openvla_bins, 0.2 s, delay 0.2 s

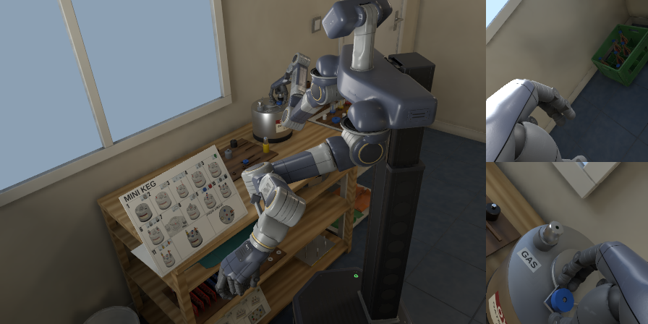R 181 -303 1952, 9 85 52, -87 -18 45, 33, tips 15 23 124, 24 70 125, 7 71 125, -10 40 66, -21 40 59. L -5 292 908, 9 85 52, 93 -26 27, 45, tips 15 -17 124, 24 -76 126, 7 -77 125, -10 -40 66, -21 -39 60. Base. Camera 979, -8 -85 -52

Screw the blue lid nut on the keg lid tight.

128 128 128 125 88 104 89 128 128 128 128 128 128 128 128 128 128 128 128 128 128 128 128 128 128 128 128 128 118 128 128 128 128 128 128 128 128 128 128 128 128 128 128 128 128 128 128
